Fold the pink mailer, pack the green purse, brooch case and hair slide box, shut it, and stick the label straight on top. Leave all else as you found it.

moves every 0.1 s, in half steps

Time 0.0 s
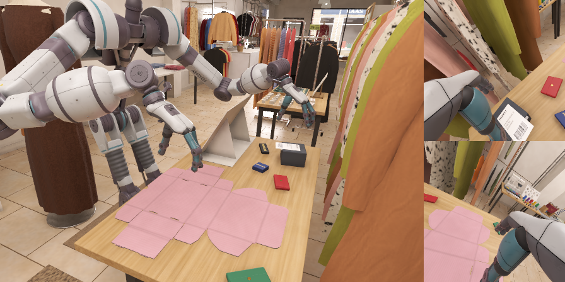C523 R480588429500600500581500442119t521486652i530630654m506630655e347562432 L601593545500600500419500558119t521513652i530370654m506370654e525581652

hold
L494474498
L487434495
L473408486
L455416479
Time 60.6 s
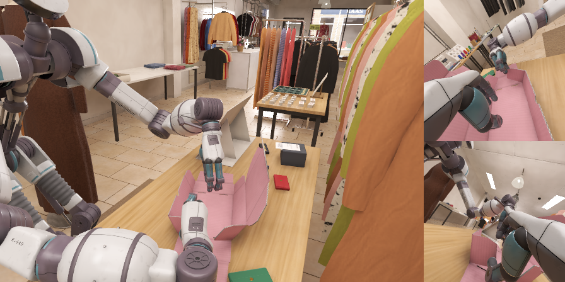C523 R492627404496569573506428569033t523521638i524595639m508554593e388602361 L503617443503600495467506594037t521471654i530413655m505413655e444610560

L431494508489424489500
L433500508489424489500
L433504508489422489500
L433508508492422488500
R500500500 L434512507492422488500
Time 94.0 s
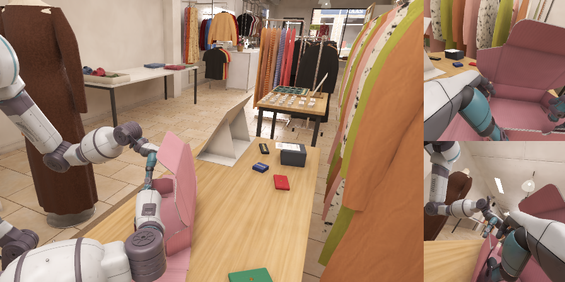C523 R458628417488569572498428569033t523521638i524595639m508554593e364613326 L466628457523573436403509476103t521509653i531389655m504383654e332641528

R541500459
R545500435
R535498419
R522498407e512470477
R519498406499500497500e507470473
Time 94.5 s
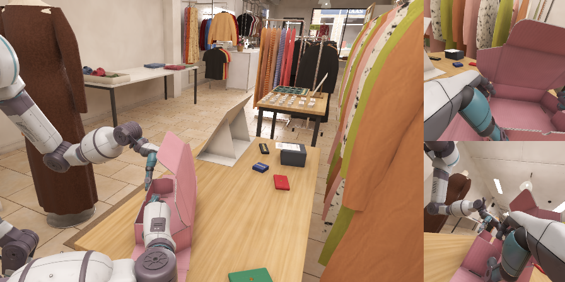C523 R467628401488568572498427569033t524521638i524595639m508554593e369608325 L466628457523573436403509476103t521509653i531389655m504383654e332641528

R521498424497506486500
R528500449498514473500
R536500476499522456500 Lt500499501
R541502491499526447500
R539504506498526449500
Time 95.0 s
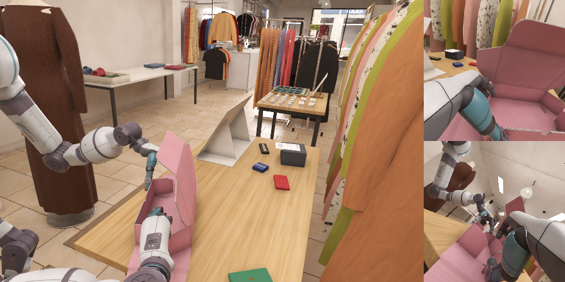C523 R476628390516568571488430570033t524521638i524595639m508554593e365608321 L466628457523573436403509476104t521510653i531389655m504383654e332641528

R533504519497522455500e468528504
R520504545499514471500e481524514
R510502569e495520522
R502504581e505520528
R500504581e507516529
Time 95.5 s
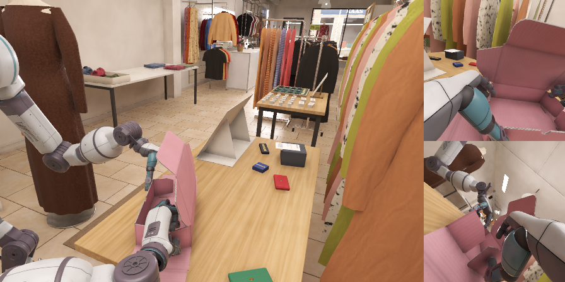C523 R481628399537563568481434572033t524521638i524595639m508554593e361614325 L466628457523573436403509475103t521509653i531389655m504383654e332641528

R505502574e513512531
R515500567e521508533
R528502556
R535502545
R527498524t499500500
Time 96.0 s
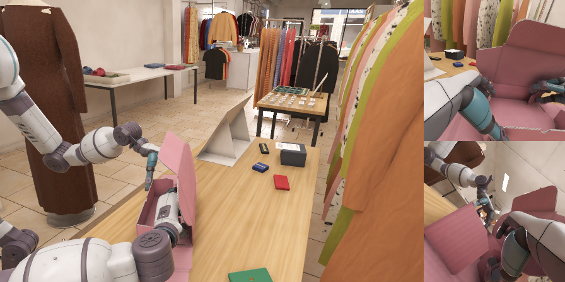C523 R486628417537563568481433572033t524521638i524595639m508554593e367616333 L466628457523573436404509475103t521509653i531388655m504383654e332642528

R511502509
hold
R500500500
hold
R500500500
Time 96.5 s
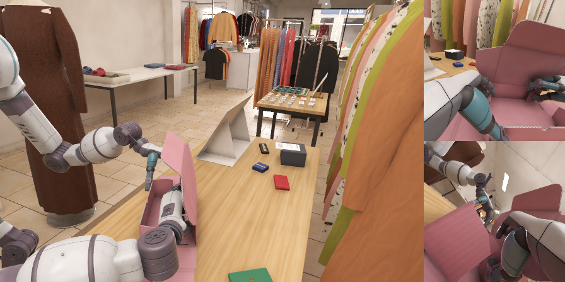C523 R487629418537563568481433572033t523521638i524595639m508554593e368615334 L466628457523573436404509475103t521509653i531388655m504383654e332642528

R496500494 Lt501500500i499498500m502503501
R475500476 L495500496498500504500t497506498i499489498m502494499
R459498454 L492500492t500514493i499477493m502482495
R458498430e457498449 L491500490498498504500t506520490i498470490m501477493
R473496417e468488452 L492500492498500504500t500516491i498473489m501482494
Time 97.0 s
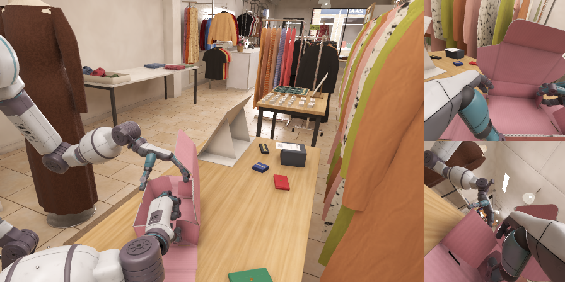C523 R480628408538563568481434572033t523521638i524595639m508554593e362616328 L464628455523573436404508474119t524525646i532364648m504363648e331642527

R485498409498498504500e480480455 L493502495498500504500t497509494i497480490m502483492
R489498408493496510500e491472455 L494504498498500504500t497503497i497487492m502488493
R490498417482494527500e512450451 L493502495498500504500i496491494m503491495
R488498425473492543500e532430451 L492500494498500504500i496496497
R488496432465490550500 L492502494498500504500i496499499m503500500
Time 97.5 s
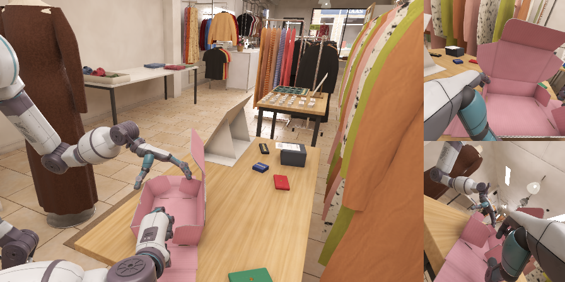C523 R476628386520578560491441580033t523521638i524595639m508554593e362606316 L462628454521573435403505474119t522530642i531347639m505346640e331642526

R490498431462494549500 L495502496499500506500i497501500m503503501
R500492428455506533500 L505490498496500515500i496503501m503505502
R511496422446518514500 L516474498492502529500i496504502m503506503
R519520419441528496500 L525460502489502541500i496504503m503507504
R522542427444528489500 L533454503489502545500i496503502m503507504
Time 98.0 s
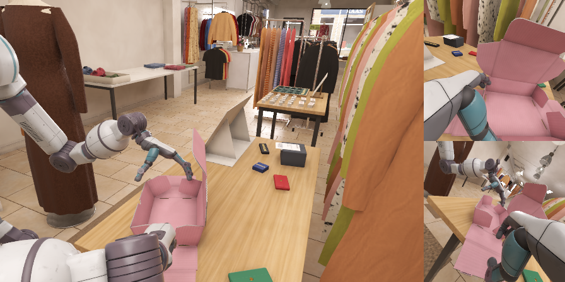C523 R477630368508597525509475596033t523521638i524595639m508554593e366590305 L464624454509572431404488475119t521530642i531352642m505349641e341639525

R514536456465518491500e484476471 L544454508490500539500i496502501m503507503
R507514483 L552454511494500530500i496501500m503507503
L556450517496502514500m503506503
L550450519500502500500i497498499
L531468513i500498499m501501500
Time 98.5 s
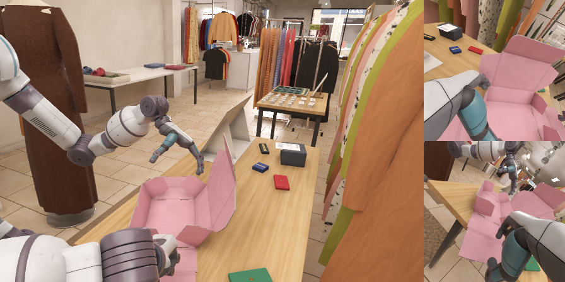C523 R479635361513599509516489598033t523521638i524595639m508554593e364587301 L476611457494569428408468477119t521530642i527355643m508357646e363630523

L511486505502498496500i502499500m499498499
Li503500500m498497498
hold
hold
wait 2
R497500501 L497498501
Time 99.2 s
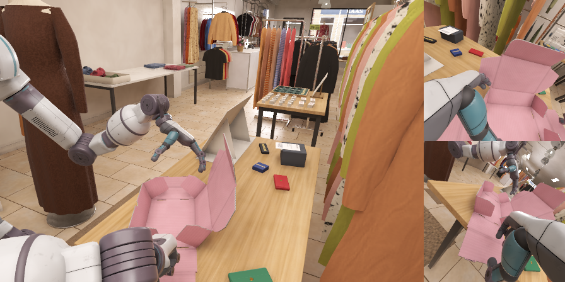C523 R479634361514599509516489598033t523521638i524595639m508554593e364587301 L477610458495569428408469476119t521530642i530354643m506354644e364629523

hold
hold
hold
L497500492507504494500t500498501i500501501m500501501
L494500484514508488500t500495504i500505504m500505504
L489500480518510484500t500491506i500508506m500508506
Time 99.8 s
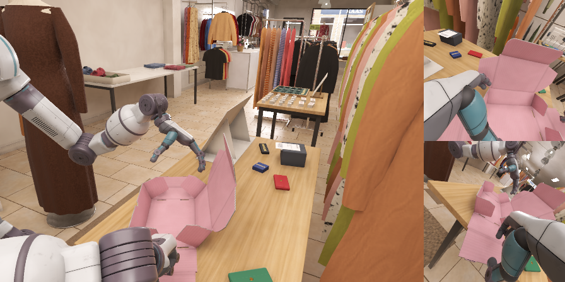C523 R479634361513599509516489598033t523521638i524595639m508554593e364587301 L476610457496572430407472476119t521529642i530355643m506354644e364629524

L488502482520510484500t500489507i500510507m500510507
L488502482520510484500i500511507m500511507
L489500480518510484500i500511506m500511505
L489502480517510486500t500495503i500512504m500512503
L487502479517510486500t500493503i500512502m500512501
